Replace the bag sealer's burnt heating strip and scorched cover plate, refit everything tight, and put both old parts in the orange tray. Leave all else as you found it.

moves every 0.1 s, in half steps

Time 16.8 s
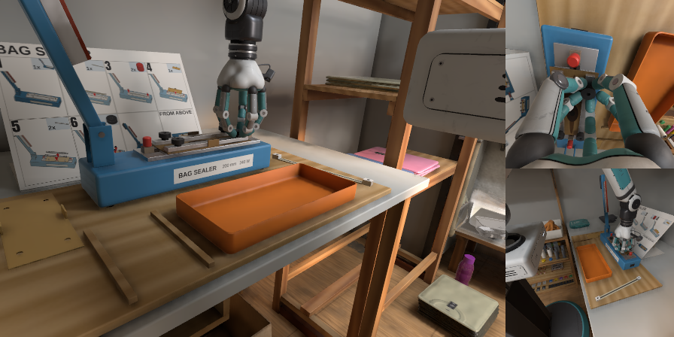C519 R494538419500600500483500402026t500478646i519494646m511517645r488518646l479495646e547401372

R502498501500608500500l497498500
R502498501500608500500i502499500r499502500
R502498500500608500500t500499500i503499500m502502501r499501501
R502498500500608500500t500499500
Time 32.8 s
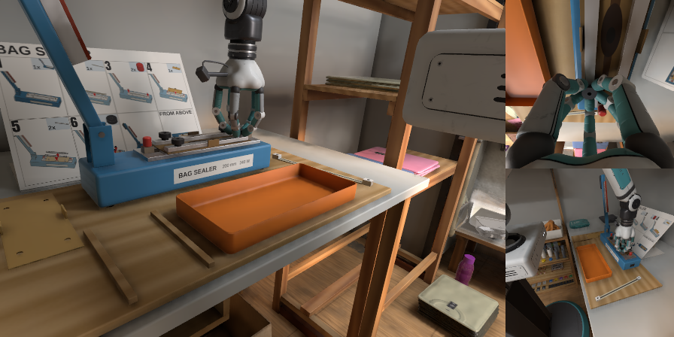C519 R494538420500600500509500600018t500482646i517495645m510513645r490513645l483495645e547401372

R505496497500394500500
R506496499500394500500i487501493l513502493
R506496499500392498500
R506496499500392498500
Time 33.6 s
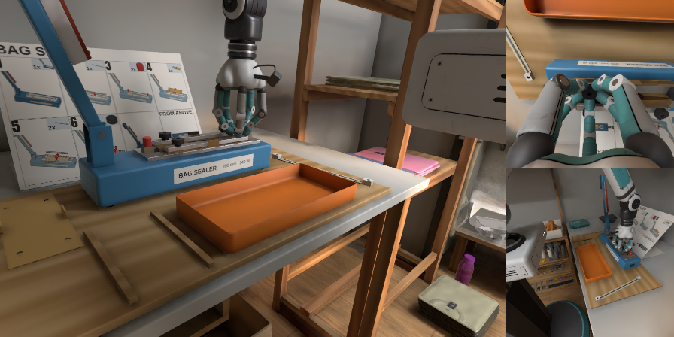C519 R494538419499600500400499509018t500482646i517496645m510514646r490514646l483495645e547401372

R506496499500394498500
R506496499500394500500
R506496501500392500500
R506496501500392500500
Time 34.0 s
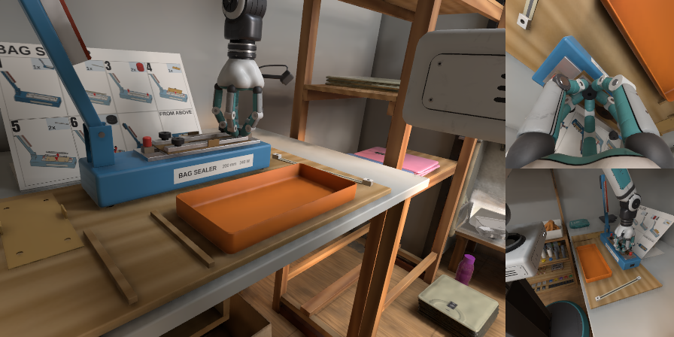C519 R494538419500600500423500436018t500483646i517496645m509514645r490514646l483495646e547401372

R506496501500392500500
R506496501500392500500
R506496501500392500500t500509495i488499494r508491494l514501492
R504496501500392500500
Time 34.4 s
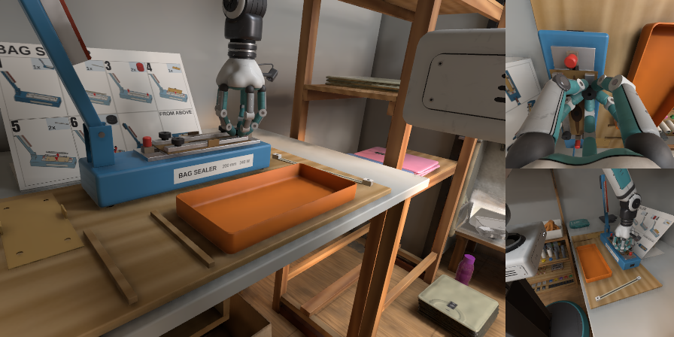C519 R494537419500600500492500400018t500482646i516495645m509514645r490514646l482495646e547401372

R504498501500394500500
R504498501500394500500
R504498501500412500500
R504498499500452500500
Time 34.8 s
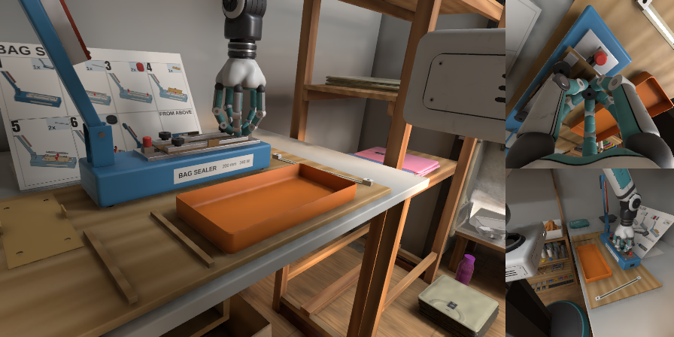C519 R494537419500600500556499417018t500482646i516495645m509513645r490514645l482495645e547401372

hold
Rm494492495
Rt500509495i490500495m495494496r506493495l513501493
R504494501t500510494i488501494m494493495r507492494l514501492
R504486501500504500500t500507496i493499497m496497498r504496497l510500495
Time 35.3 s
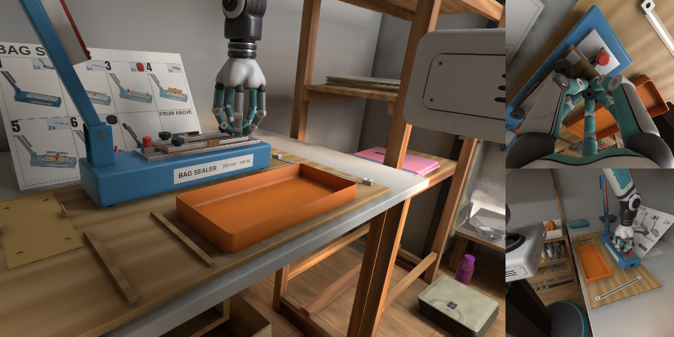C519 R494537419500600500558499419018t500482646i517494645m510513645r490513645l483494645e547401372

R505478503500512500500t500508495i491500496m496495497r505495496l512500494
R507468511500528500500t500508496i492500496m496496497r504496497l510500495
R510466522500550500500m496496497
R513472538500574500500i491500496l511501495
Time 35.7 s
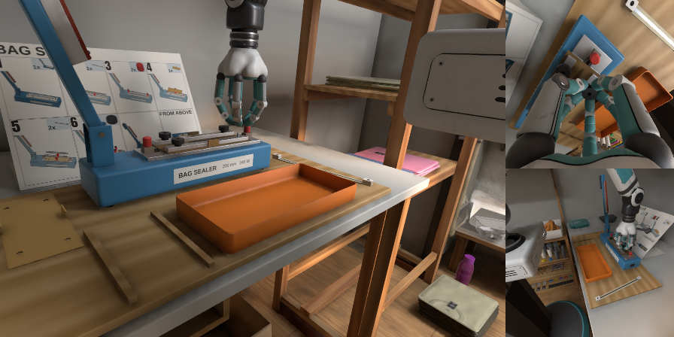C519 R495532422500600500540499408019t500482645i517494645m510514645r490514645l483494645e549399371

R519484553500590500500t500509495i490500495m495494496r505494496l512501494
R524498566502600500500t500510495i488501494m494492495r506492495l514501493
R528506571502606500500m493492495
R526508574500608500500
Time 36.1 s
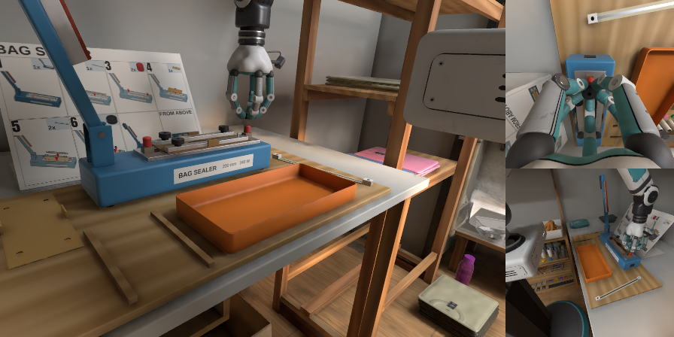C519 R499531435500600500470500405018t500482645i517494645m510513645r490514645l483494645e551402377

R527508576500606500500
R529508575500606500500
R528508573502606500500
R528510571502608500500
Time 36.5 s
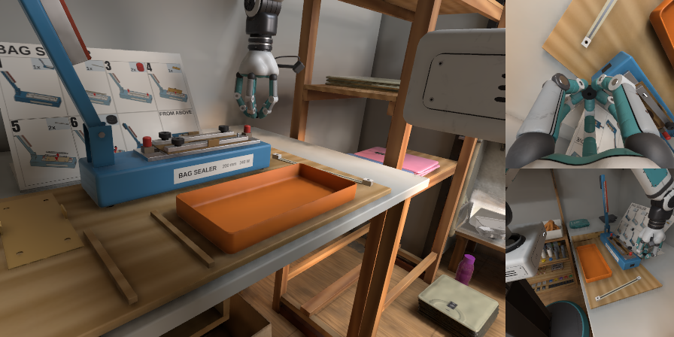C519 R504533451500600499411500454018t500482646i517494645m510513645r490513645l483494645e552408386

R524518564502608500500
R521530551500606500500
R515544536500606500500
R509558518502606500500
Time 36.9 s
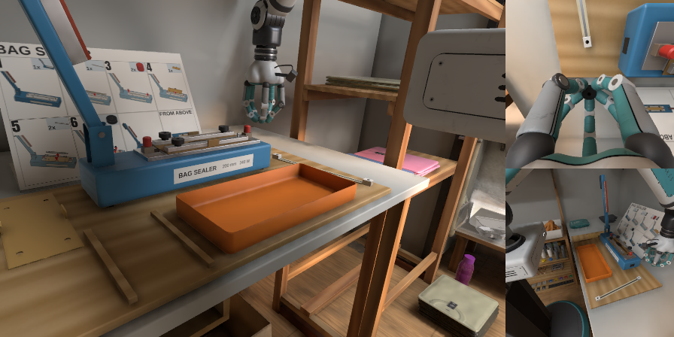C519 R508539462500600499405500531018t500482646i517494645m510513645r490513645l483494645e552416393

R504566507502596500500
R502568501502580500500
R502560500502560501500
R501548498500538502500
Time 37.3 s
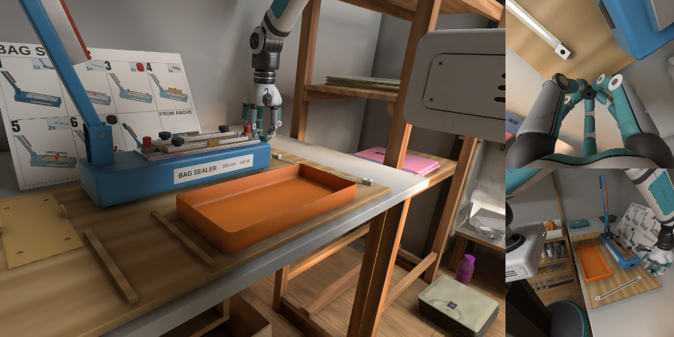C519 R508554464500600500439500579018t500482646i517494645m510513645r490513645l483494645e550425398

R503534497500520500500
R502522500i490500495m495495497r505495497l512501494
R500510500t500505497i494500497m497497498r503497498l507501496
Rt500501500i499500500m500499500r500499500l501500500
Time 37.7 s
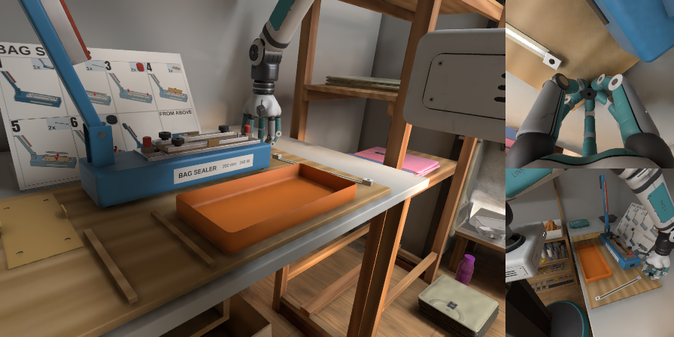C519 R508559464500600500447500585019t500482646i517494645m510514646r490514645l483494645e549429399

Rt500499500i501500500m500500499r499500500l499500500
Rt500499500m500501500
Ri501499499m500501499r500501499l500499499
Rt500499500m501501500l499499500
